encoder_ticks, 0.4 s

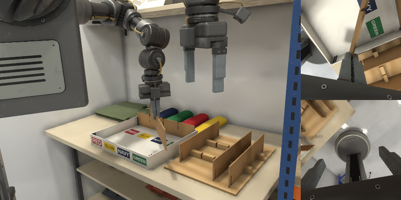R joints 135 1 -126 126 -38 19 -151, 382 -62 1151, 0 0 -100, 0 -100 0, 110. L joints 93 48 -119 126 -65 -14 65, 393 307 961, 1 -2 -100, 99 -17 2, 2. Torso joints 857. Base. Camera 114 -545 1259, 28 92 -26, 95 -31 -6
3583,2059,611,3485,1620,2265,333,110,3102,2593,698,3485,1304,1884,2787,2,857,0,0,2048

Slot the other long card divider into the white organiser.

3583,2060,611,3485,1620,2265,333,110,3051,2756,655,3658,1298,1741,3109,0,856,0,0,2048
